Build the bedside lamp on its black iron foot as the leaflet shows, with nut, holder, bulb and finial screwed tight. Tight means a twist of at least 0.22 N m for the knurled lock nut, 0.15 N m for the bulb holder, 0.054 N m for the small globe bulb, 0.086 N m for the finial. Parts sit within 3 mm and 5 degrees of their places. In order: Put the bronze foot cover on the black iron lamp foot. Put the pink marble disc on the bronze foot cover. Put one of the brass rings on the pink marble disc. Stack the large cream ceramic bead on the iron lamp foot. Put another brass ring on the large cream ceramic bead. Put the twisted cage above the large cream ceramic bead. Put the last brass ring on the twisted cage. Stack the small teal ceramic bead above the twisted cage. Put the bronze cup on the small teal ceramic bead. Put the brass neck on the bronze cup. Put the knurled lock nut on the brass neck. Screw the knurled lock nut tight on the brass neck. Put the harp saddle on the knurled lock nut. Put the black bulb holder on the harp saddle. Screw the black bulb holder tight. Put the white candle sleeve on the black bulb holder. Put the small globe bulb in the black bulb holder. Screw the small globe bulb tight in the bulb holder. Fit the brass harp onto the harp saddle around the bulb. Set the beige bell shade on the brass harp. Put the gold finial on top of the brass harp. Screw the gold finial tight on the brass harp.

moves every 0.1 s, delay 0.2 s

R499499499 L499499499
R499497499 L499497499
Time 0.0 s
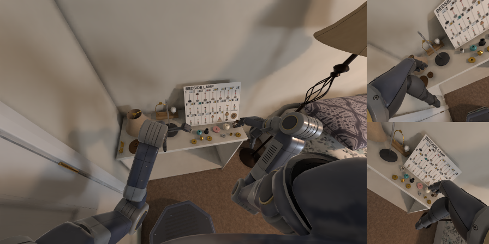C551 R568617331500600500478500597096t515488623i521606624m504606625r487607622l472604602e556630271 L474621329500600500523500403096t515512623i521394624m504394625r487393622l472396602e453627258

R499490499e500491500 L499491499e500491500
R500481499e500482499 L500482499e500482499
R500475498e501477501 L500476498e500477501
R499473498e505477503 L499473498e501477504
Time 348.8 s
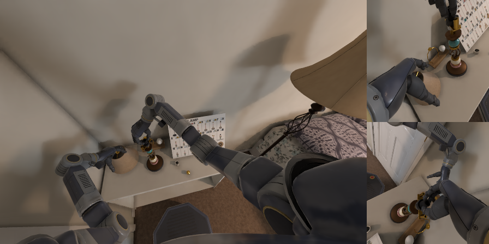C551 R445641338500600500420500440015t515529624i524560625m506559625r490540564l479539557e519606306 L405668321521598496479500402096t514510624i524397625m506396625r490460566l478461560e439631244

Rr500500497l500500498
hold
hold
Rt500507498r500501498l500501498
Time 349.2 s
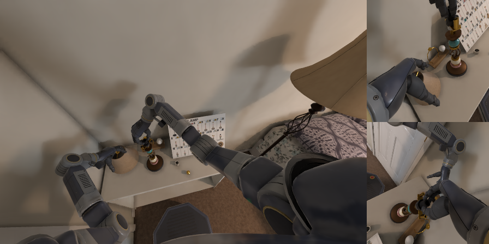C551 R445641338500600500420500440015t515529624i524560625m506559625r490540560l479540554e519606306 L405668321521598496479500402096t514510624i524397625m506396625r490460566l478461560e439631244

R502499499500501500500
R501499499500515500500
R501500499500533500500r499501499
R502499499500542500500
R502499499500544500500t501508498r500501499
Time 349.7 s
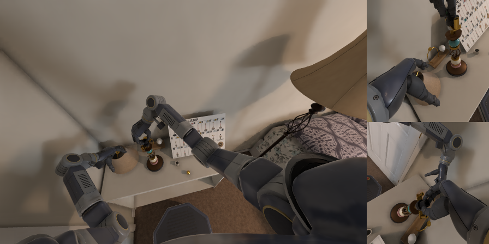C551 R445641338500600500414500448015t514529624i524560625m506559625r490541557l478541552e520608304 L405668321521598496479500402096t514510624i524397625m506396625r490460566l478461560e439631244

R501500500500544500500t501509498i499495499m500495498r500502499
R501500500500544500500t502510498m500494498l500501499
R501499499500544500500i499495498
R501500499500544500500
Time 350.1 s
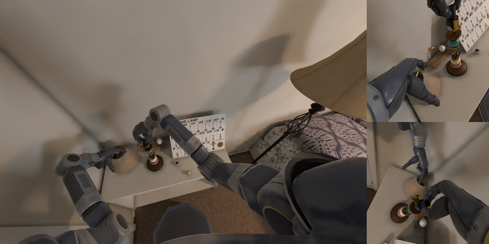C551 R445641338500600500401500511015t514529624i524560625m506559625r490542556l478541551e526619293 L405668321521598496479500402096t514510624i524397625m506396625r490460566l478461560e439631244

R501500499500544499500
R501500499500544499500
R501500499500544500500
R502499499500544500500
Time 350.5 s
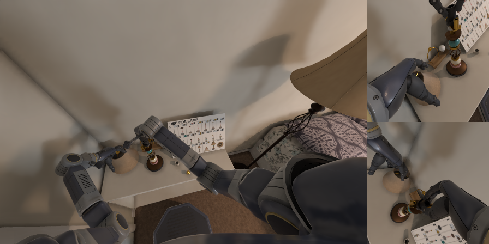C551 R445641338500600500429500570015t514529624i524560625m506559626r490543556l478542551e525623285 L405668321521598496479500402096t514510624i524397625m506396625r490460566l478461560e439631245

R502499499500545499500
R501500499500544499500
R501499499501529499500
R501499499500511500500
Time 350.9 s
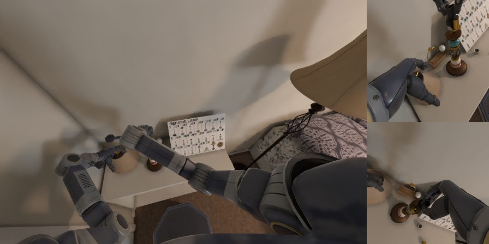C551 R445641338499600500489500599015t514529624i524560625m506559626r490543556l478542551e516620284 L405668321521598496479500402096t514510624i524397625m506396625r490460566l478461560e439631245

R502499499500502500500t501508498i499496499m500495498
Rt502507498i499497499m500496498
R501499499t501506498
Rt500502499i500499499m500498499
